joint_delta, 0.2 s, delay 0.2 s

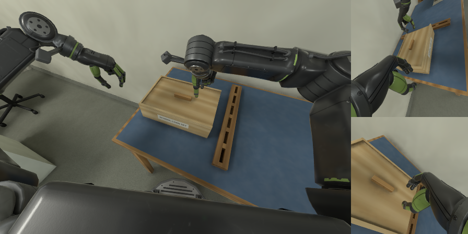R joints 99 20 -88 105 62 -102 95, 490 -46 184, -1 -8 -100, 96 -27 1, 43, tips 15 18 124, 24 76 125, 6 76 125, -10 40 66, -21 39 60. L joints 84 70 -67 95 117 -78 -42, 455 300 211, 1 -6 -100, -37 93 -6, 34, tips 15 -23 124, 23 -71 125, 6 -71 125, -10 -40 66, -21 -39 60. Torso joints 360. Base. Camera 96 10 519, 59 6 -81, 11 -99 0

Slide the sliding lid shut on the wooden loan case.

R576660490648577505491510t500495500i500505500m500506500r500500499l500500499 L500500500499500499499500t500500500i500500500m500500500r500500500l500500500 B500500500
